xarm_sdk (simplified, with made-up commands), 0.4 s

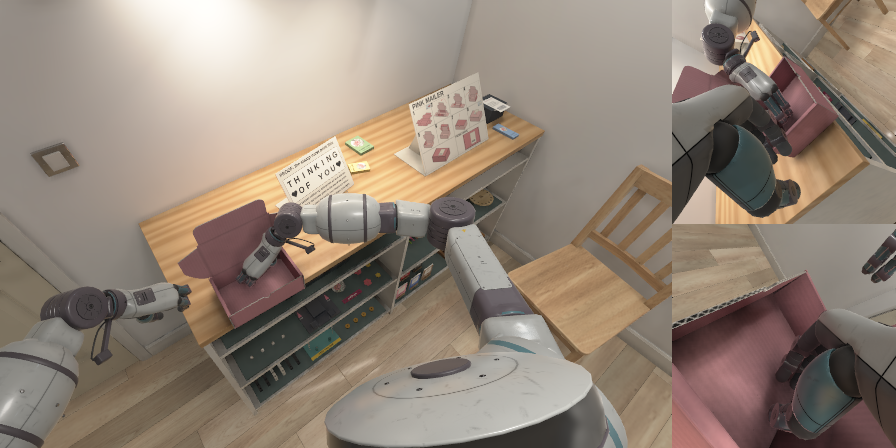R 801 -14 876, 37 9 -92, -23 97 1, 29, tips 21 33 153, 30 82 154, 6 83 155. L 747 241 1011, 34 -2 -94, 4 100 0, 33, tips 21 -31 153, 30 -85 154, 6 -85 154. Base. Camera 137 139 1839, 54 -38 -75, -59 -81 -1
right.set_servo_cartesian([801.2, -14.1, 876.5, 179.6, 22.6, -167.1])
right.set_gripper_position(208)
right.move_thumb(21.3, 32.7, 153.0)
right.move_index(29.7, 81.7, 154.2)
right.move_middle(5.9, 82.9, 154.6)
left.set_servo_cartesian([747.4, 241.2, 1011.4, -179.7, 20.0, 178.1])
left.set_gripper_position(237)
left.move_thumb(21.1, -31.5, 152.8)
left.move_index(30.0, -85.4, 154.4)
left.move_middle(5.7, -84.8, 154.0)
base.move(0.0, 0.0, 0.0)

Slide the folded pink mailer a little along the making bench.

right.set_servo_cartesian([843.3, -9.3, 875.5, 180.3, 25.7, -164.8])
right.set_gripper_position(215)
right.move_thumb(21.4, 32.5, 153.0)
right.move_index(29.8, 83.3, 154.5)
right.move_middle(5.9, 82.8, 154.7)
left.set_servo_cartesian([748.7, 246.4, 1012.4, -179.9, 20.2, 178.1])
left.set_gripper_position(323)
left.move_thumb(20.9, -25.2, 153.0)
left.move_index(30.0, -90.6, 154.4)
left.move_middle(5.7, -91.2, 153.9)
base.move(0.0, -0.1, 0.0)
